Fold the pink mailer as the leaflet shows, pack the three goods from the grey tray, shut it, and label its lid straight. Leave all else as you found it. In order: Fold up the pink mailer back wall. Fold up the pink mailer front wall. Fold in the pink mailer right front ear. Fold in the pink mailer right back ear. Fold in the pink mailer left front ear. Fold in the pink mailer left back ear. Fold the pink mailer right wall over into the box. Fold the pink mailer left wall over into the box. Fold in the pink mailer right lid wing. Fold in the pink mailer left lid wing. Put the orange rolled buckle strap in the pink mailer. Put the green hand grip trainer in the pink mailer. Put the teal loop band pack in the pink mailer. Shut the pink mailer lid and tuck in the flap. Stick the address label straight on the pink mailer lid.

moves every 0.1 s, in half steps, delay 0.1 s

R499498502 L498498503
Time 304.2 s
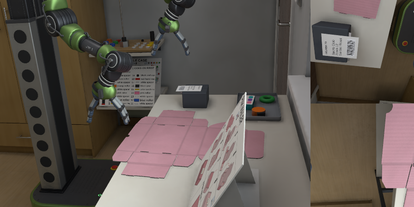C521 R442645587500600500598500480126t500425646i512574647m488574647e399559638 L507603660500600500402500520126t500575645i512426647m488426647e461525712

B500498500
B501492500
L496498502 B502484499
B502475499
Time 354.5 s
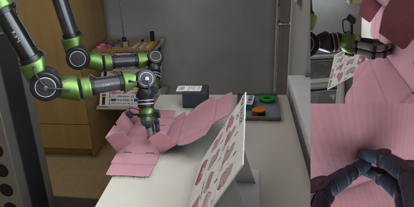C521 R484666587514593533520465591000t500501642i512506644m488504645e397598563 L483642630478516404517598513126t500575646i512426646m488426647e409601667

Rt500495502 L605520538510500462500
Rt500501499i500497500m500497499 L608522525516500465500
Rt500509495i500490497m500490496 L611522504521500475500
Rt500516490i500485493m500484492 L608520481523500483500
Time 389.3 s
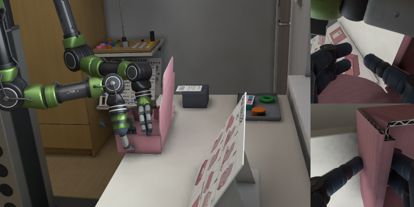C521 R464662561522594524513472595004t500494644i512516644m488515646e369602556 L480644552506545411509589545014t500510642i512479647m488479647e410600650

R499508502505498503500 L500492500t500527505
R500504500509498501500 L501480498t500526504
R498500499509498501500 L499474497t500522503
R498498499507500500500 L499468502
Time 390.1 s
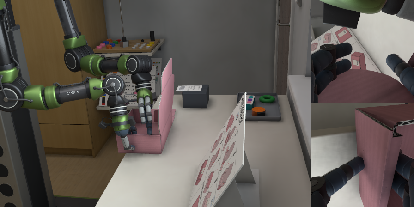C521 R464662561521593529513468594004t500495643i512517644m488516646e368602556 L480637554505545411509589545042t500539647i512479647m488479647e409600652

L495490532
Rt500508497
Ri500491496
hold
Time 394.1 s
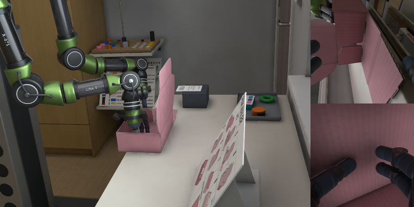C521 R473665584519591537519460590023t500484643i512525647m488524647e383601559 L474660657507523403505597524103t500560646i512440647m488440647e398602666

Rt500476505
Rt500474505
Rt500473505 L502500497
Rt500472505
Rt500470505
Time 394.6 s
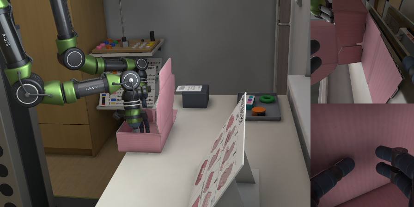C521 R474664584519591537519460590026t500482644i512525647m488524647e383601559 L474660657508523403505597524103t500560646i512440647m488440647e398602666

Rt500469504
Rt500468504
Rt500467504
Rt500466504 L502498504500502500500
Rt500466503 L508498514500504500500
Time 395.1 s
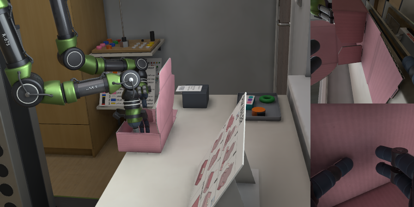C521 R474664585519591537519460590028t500480644i512525647m488524647e383601559 L474660657507523403505597524103t500560646i512440647m488440647e398602666

Rt500465503 L511498518500504500500
L509500512
Rt500464502
hold
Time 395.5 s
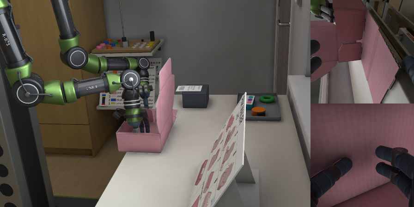C521 R474664585519591537519460590029t500479644i512525647m488524647e383601559 L475660660506523403506597523103t500560646i512440647m488440647e401602668

Rt500464502
Rt500463502
hold
hold
L503500495
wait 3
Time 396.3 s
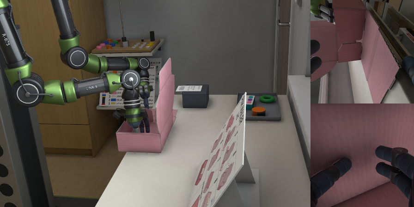C521 R474663585519591537519459589029t500478644i512525647m488524647e383601559 L475660659506523403506597523103t500560646i512440647m488440647e401602668

L500478493502502501500
L500454488502504501500
L515434478496506502500
L531430470489508503500
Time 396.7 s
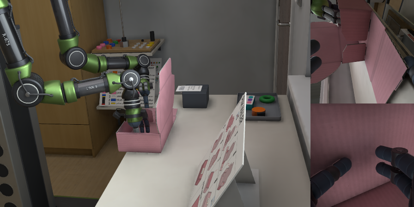C521 R474663585519591537519459589029t500478644i512525647m488524647e383601559 L475655658504524403505597524103t500561646i512440647m488440647e400602667

L547430458481510505500
L550432450474510508500
L537438443470510508500
L521448440467510509500
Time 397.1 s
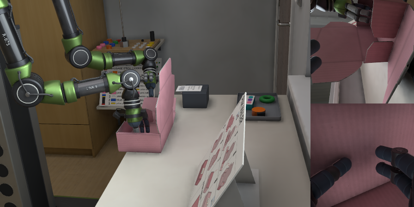C521 R474663585519591537519459589030t500478644i512525647m488524647e383601559 L482643651498512401503599512104t500562645i512440647m488440647e405601669

L502462441465506508500
L494474443462502510500
L488492445460500509500
L489510447463500509500t500499500
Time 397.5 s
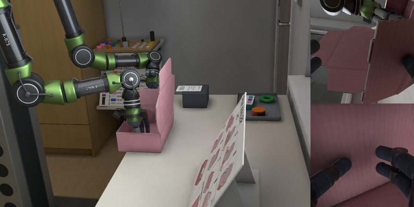C521 R474663585519591537519459589030t500478644i512525647m488524647e383601559 L483635641494490401497599490104t500561645i512440647m488440647e409601669

L490532450t500499500
L490544457
L495540469t500506499
Lt500515498
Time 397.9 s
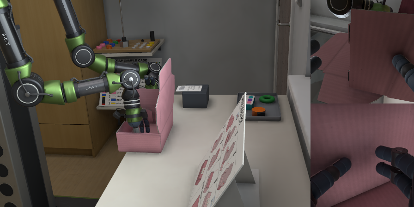C521 R474663585519591537519459589030t500478644i512525647m488524647e383601559 L481640633494476403494597477093t500551647i512440647m488440647e410601669

L501508494503500499500t500510499
Lt500507499
hold
hold
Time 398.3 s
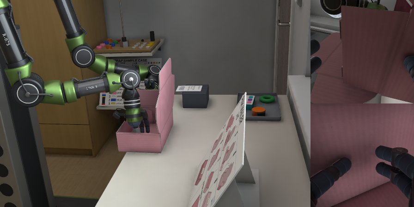C521 R474663585519591537519459589030t500478644i512525647m488524647e383601559 L481642633494478403495597478106t500563645i512440647m488440647e410601669

hold
L499516490504500500500t500495500i500504499m500504499
L496530486507500500500t500494501i500504500
L496534486t500494501i500504500m500504500
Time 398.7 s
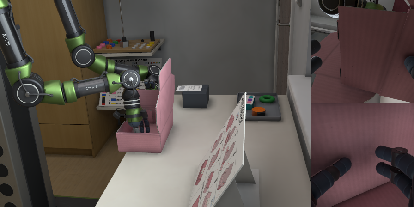C521 R474663585519591537519459589030t500478644i512525647m488524647e383601559 L481643632494479402495598479102t500561645i512442647m488442647e410601669

L499526490504500498500t500494500i500505500m500505500
L499520490508500498500i500505500m500506500
L498516487516500496500t500496500i500505500
L497514482529500494500t500495500i500505500m500505500
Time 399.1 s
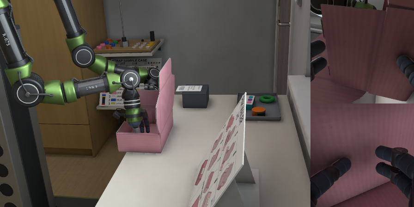C521 R474663585519591537519460590030t500477644i512525647m488524647e383601559 L480648631494483402496599484087t500553646i512448647m488448646e411601668

L497512477537500491500t500495500i500505500m500506500
L497506477543500490500t500496500i500505500m500506500
L497504477543498490500t500495500i500505500m500505500
L497500477545498489500t500495500i500505500m500505500
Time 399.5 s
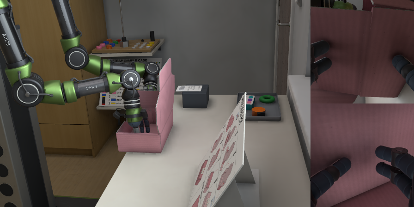C521 R474663585519591537519460590030t500477644i512525647m488524647e383601559 L480650628494506400501600506077t500547646i512452646m488454646e404602666

L496502479545500489500t500495500i500505500m500505500
L498504480545500489500t500495500i500505500m500505500
L498506480545500489500t500495500i500506500m500505500
L497506482546502488500t500495500m500505500
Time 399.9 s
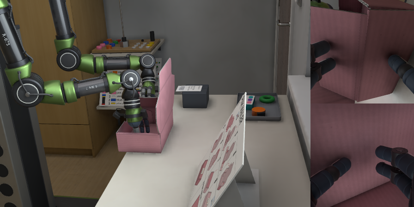C521 R474663585519591537519460590030t500477644i512525647m488524647e383601559 L479651625495534406508594533068t500541646i512453646m488460646e396602664

L497508482546506488500t500495500m500505500
L497510485546510488500t500495500i500505500m500505500
L496514486545510489500t500495500i500505500m500505500
L496516486545510489500t500495500i500499500m500500501
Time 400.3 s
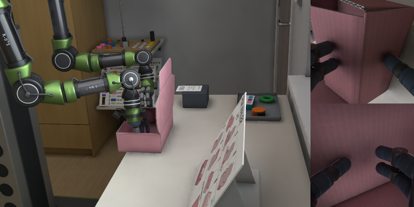C521 R474663585519591537519460590030t500477644i512525647m488524647e383601559 L478653623496559419516580557058t500535646i512458646m488463646e392602664

L495518488545510487500t500495500m500499500
L497520489545508487500t500495500
L499522490546504485500t500495500
L501522491546498488500t500495500
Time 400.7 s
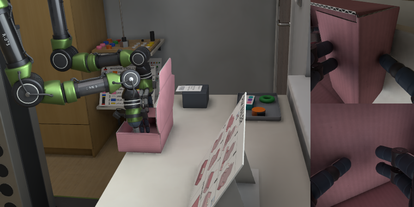C521 R474663585519591537519460590030t500477644i512525647m488524647e383601559 L478656622498579438525560576053t500530646i512456646m488462646e392602665

L500520493546494488500t500494500
L501518494545492487500t500494500
L500516496542494487500t500494500m500500501
L501514498533496491500t500496498i500505500m500505500
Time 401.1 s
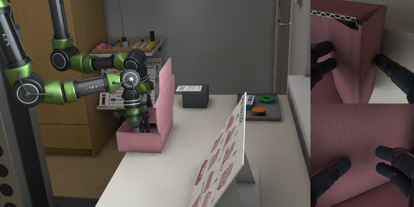C521 R474663585519591537519459590030t500477644i512525647m488524647e383601559 L478659622507592462527535590048t500523646i512456646m488460646e392602665

L503510502519496495500i500506500m500506500
L504508509502500501500t500497498i500508500m500508499
L505506515485502505500t500497499i500505500m500505500
L505504515476504509500m500505500
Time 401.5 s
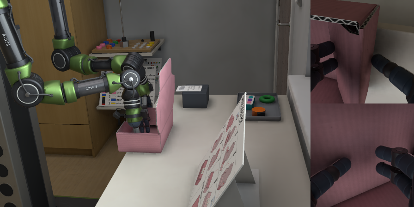C521 R474663585519591537519459589030t500477644i512525647m488524647e383601559 L478661623510595471527526593041t500520644i512459646m488463646e393602665

L504500514471504511500t500498500
L504498509469506510500t500498500i500504500m500506499
L503496506467506509500t500497500i500505500m500507499
L501498505469504510500t500496499i500506500m500508499
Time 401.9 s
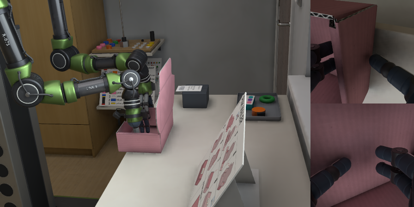C521 R474663585519591537519459589030t500477644i512525647m488524647e383601559 L479660624504589454528543586038t500517644i512460646m488463647e392602665

L502498504472504509500t500496499i500507499m500508499
L502498504t500495499i500508499m500509499
L503498502491502504500t500495499i500508499m500510499
Lt500495498i500509499m500511498
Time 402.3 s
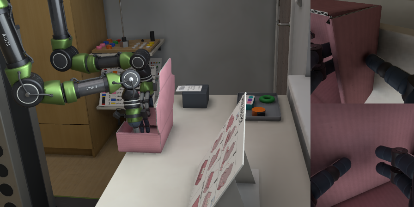C521 R474663585519591537519459589030t500477644i512525647m488524647e383601559 L479660625498581441527557578029t500512643i512464646m488466647e392602665

Lt500495498i500510499m500511498
Lt500494498i500510499m500512498
R501500498500500500500 L501500498500500500500t500493498
Lt500492498i500509499m500511498
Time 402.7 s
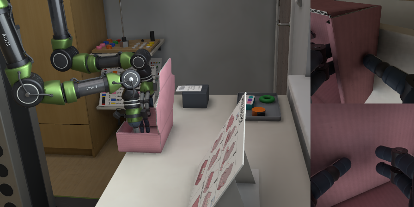C521 R474663585519591537519459589030t500477645i512525647m488524647e383601559 L479660625498581441527557577022t500509642i512469646m488470646e392602665

Lt500491497i500509498m500511498
Rt500475500 Lt500490496i500509498m500512497
Rt500481500 Lt500489496i500509498m500512497
Rt500485500 Lt500488495i500510498m500513497
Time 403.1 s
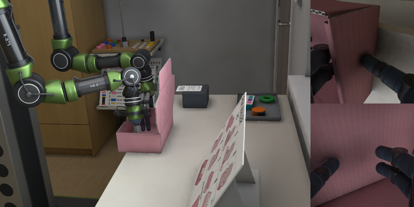C521 R475661585520591536519460590046t500461647i512525647m488524647e383601560 L479660625498581441527557578017t500507642i512472646m488474646e392602665

Rt500488501 L498500499505498499500m500514496
Rt500491501 L498502496519496495500t500487494i500512497m500515496
Rt500493501 L496504495531494490500t500486493i500513496m500516495
Rt500495501 L495510493539492488500
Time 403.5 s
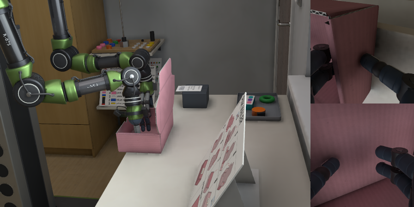C521 R475661585520591536519461590045t500462647i512525647m488524647e383601560 L479660625500585447527551581016t500506642i512473646m488474646e392602665

Rt500497501 L495514493542492487500t500485492i500513497m500517496
Rt500499501 L496518491544492488500t500484492i500513497m500517496
Rt500500501 L496518491536494490500
Rt500502501 L497518494t500484492i500515496m500518495
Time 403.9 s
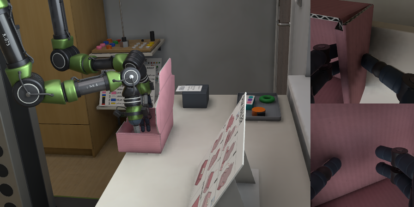C521 R474662584520591535518461590043t500465647i512525647m488524647e383601560 L479660624511595471526525593015t500506642i512473645m488475646e393602665

Rt500504501 L498516496503500502500
Rt500505500 L498514499487502506500
Rt500505500 L499512502476504509500
Rt500504500 L498510503471506511500
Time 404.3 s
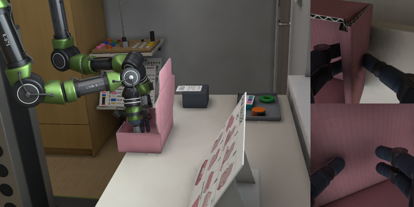C521 R474662584519591536519461590037t500470647i512525647m488524647e383601560 L479660624510595469526528593015t500506642i512474645m488475645e393602665

Rt500503500 L498508503469506510500
R498508503 L498504503469506510500
L498502503469506510500
L498500503471506511500t500486493i500517495m500520494
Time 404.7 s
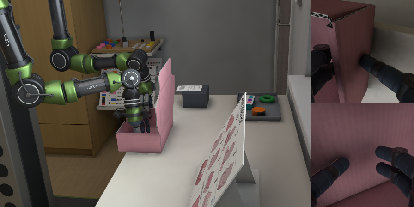C521 R474663584519591536519460590032t500475646i512525647m488524647e383601560 L479661625503588452527546585014t500505641i512473646m488474646e391602666

Rt500499500 L499498502474504508500
hold
Rt500498500 L498496499t500487494i500518494
hold
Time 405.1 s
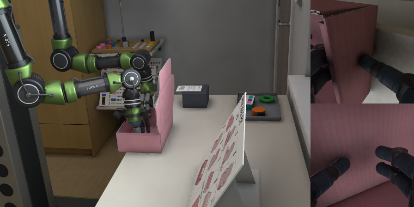C521 R474663584519591537519460590031t500476645i512525647m488524647e383601560 L479661625499581442526556578014t500504641i512472647m488473647e391602665

Rt500497501
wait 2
Rt500497501 L498498496509498496500t500488495m500521492
Rt500496501 L497500494523496492500
L496502491534494489500
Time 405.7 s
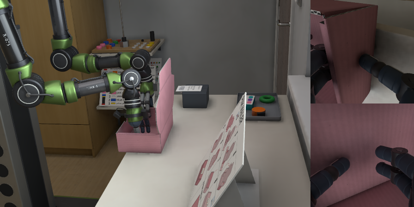C521 R474663584519591537519460590032t500476645i512525647m488524647e383601559 L479660625499582443526555579014t500505641i512473647m488474647e391602665

L496508491539494488500
Rt500496502 L496514491541494489500
L496516491541494489500
L497518494529494494500t500484491i500514497m500517495
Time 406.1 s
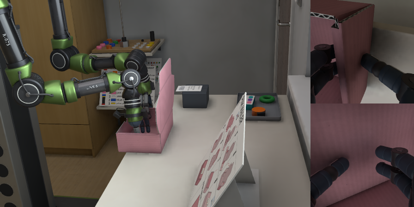C521 R474663585519591537519460590033t500475645i512525647m488524647e383601560 L479660624508593463527534590013t500506642i512475645m488476646e392602666

L498518496514498496500
L500516500494500503500
Rt500496501 L499514502480504507500
L501510503473504510500
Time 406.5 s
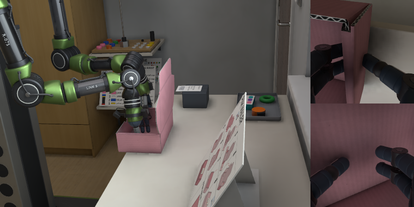C521 R474663584520591537518460590032t500475646i512525647m488524647e383601560 L478660624511595471526526593014t500507642i512475645m488477645e392602665

L501508503471506511500
L501506503469506510500
L500504504469506510500
Rt500495501 L500502504469504510500t500485493i500515495m500518494
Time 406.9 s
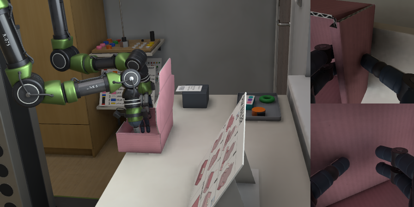C521 R474663584519591537519460590032t500475646i512525647m488524647e383601560 L479660625504588454527544586014t500506641i512474646m488475646e391602665

L500498504472504509500
hold
hold
Rt500494501 Lt500487494i500516494m500519493
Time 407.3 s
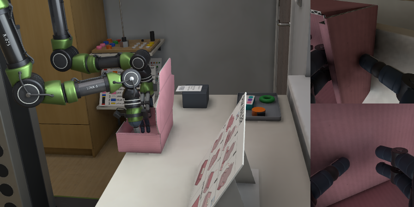C521 R474663584519591537519460590032t500475645i512525647m488524647e383601559 L479660625499581442526556578013t500505641i512474646m488475647e391602665

L498498499497500501500
L498498499
hold
Rt500494501
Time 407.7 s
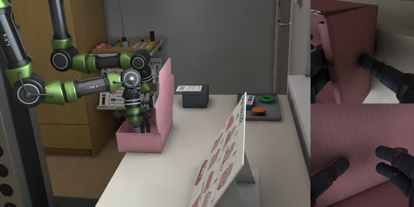C521 R474663584519591537519460590032t500475645i512525647m488524647e383601559 L479660625498581442526557578012t500505641i512475646m488476647e391602665

hold
hold
L497496501
Rt500494502 L495496501t500488495
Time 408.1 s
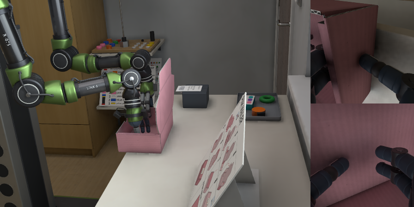C521 R474663585519591537519460590033t500475645i512525647m488524647e383601559 L479660625498581442526557578012t500505641i512475646m488476646e391602665

hold
hold
hold
hold
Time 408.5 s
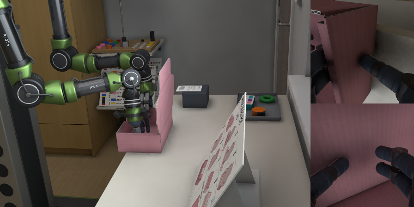C521 R474663585519591537519460590033t500475645i512525647m488524647e383601560 L478660625499581442526557578011t500505642i512476646m488477646e391602665

L498496499511498497500
L498498496523496492500
Rt500493502 L497502494535496488500
L495506493539494488500
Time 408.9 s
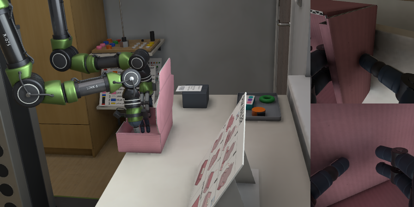C521 R474663585519591537519460590033t500475645i512525647m488524647e383601560 L478660625501585447526551582010t500505642i512477645m488477646e391602665

L496510491542494487500
L496514491541492489500
L497514494529494494500i500511497m500514496
L498514496513498498500t500485491i500510498m500513496
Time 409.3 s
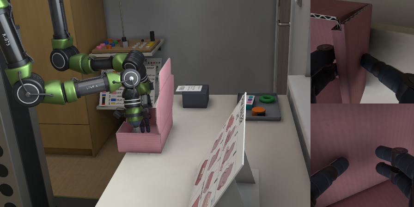C521 R474663585519591537519460590033t500474646i512525647m488524647e383601560 L478660625510595469526527593009t500505642i512478644m488479644e392602666

L498512499494502503500
L499508502480504507500
L498506503472506509500
L500504504469506510500
